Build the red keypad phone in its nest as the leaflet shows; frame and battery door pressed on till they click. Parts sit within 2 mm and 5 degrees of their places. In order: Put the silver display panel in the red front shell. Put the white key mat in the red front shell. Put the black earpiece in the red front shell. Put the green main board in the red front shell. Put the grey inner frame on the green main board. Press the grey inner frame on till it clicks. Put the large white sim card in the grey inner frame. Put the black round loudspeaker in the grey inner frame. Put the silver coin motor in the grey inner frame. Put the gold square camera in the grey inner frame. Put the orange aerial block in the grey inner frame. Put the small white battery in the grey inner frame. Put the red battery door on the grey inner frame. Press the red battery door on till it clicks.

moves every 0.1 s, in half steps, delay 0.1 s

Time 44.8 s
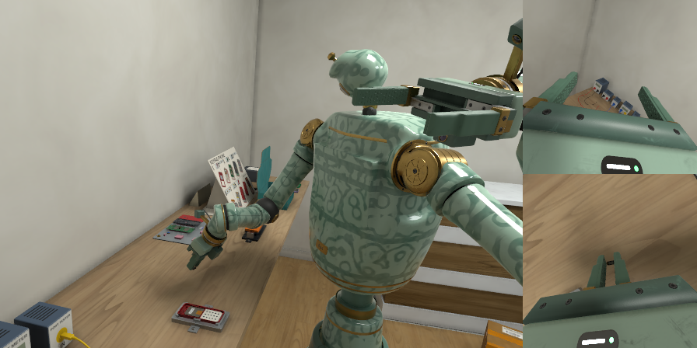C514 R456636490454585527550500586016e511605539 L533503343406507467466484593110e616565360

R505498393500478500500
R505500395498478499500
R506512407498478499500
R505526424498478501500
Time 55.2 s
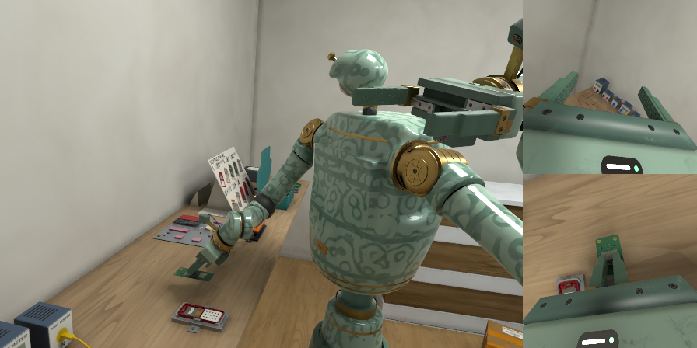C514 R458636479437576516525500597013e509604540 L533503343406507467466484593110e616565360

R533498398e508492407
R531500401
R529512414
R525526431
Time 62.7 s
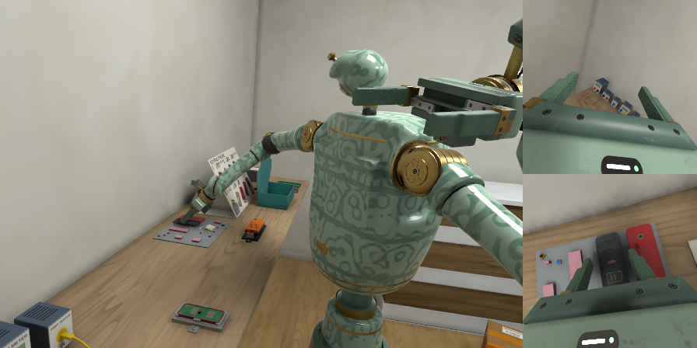C514 R427645609438576516525500597065e516557611 L533503343406507467466484593110e616565360

hold
R500502500
hold
R500500500500500500482
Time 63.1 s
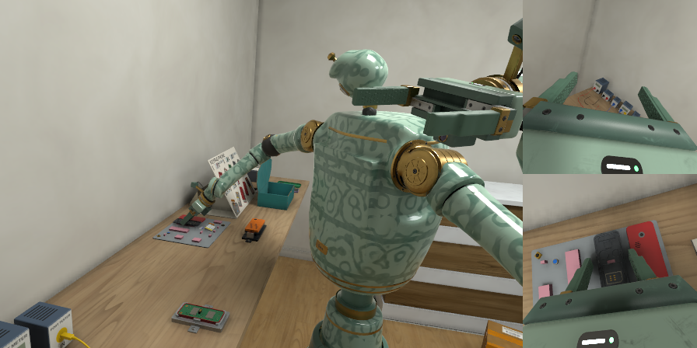C514 R427647609438576516525500597065e516559610 L533503343406507467466484593110e616565360

hold
hold
hold
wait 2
R502478501
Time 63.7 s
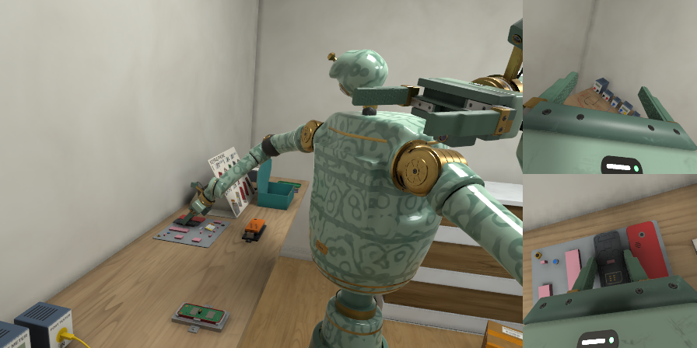C514 R427647609438576516525500597050e516559610 L533503343406507467466484593110e616565360

R501456498
R506448478
R512452453
R520470426
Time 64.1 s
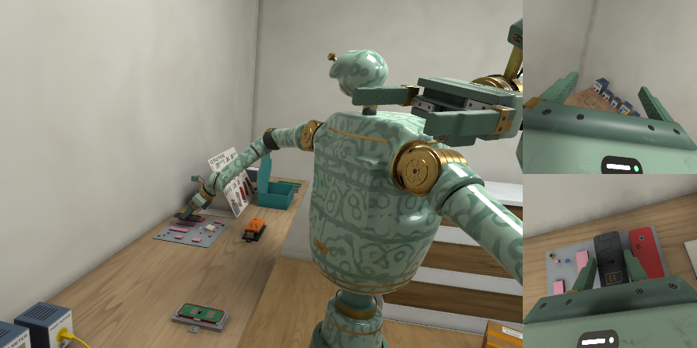C514 R429637603438576516525500597050e517550613 L533503343406507467466484593110e616565360

R525490408
R526498402
R526498402
R528500402
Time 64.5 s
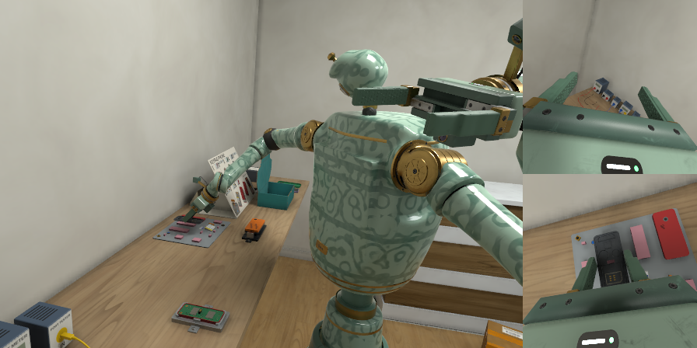C514 R434635583438576516525500597050e516554611 L533503343406507467466484593110e616565360

R527500400
R525498400
R526498402
R528500402
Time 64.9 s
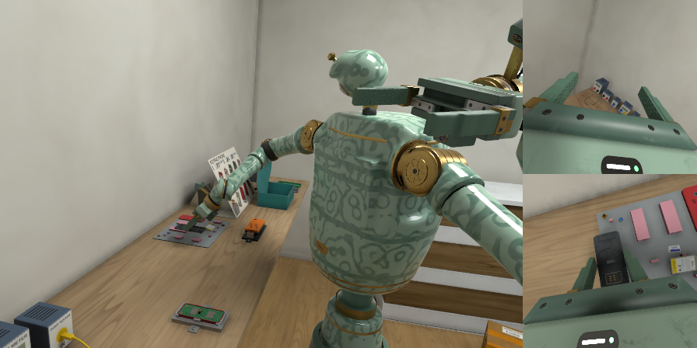C514 R440635561438576516525500597050e514566606 L533503343406507467466484593110e616565360

R528500402
R526500402
R526498402
R528498402e482560432
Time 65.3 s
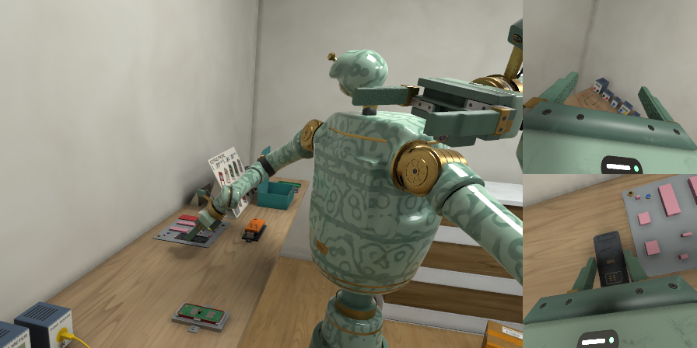C514 R446635539438577516525500597050e511582594 L533503343406507467466484593110e616565360

R528498402
R526500402
R526500402
R528498402
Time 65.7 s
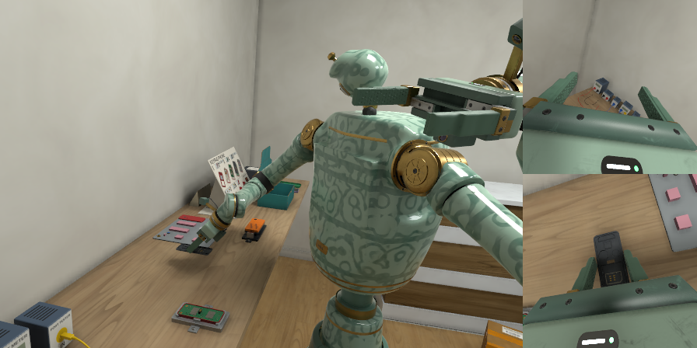C514 R452635517438576516525500597050e508594577 L533503343406507467466484593110e616565360

R528498402
R528500402
R528500402
R528498402
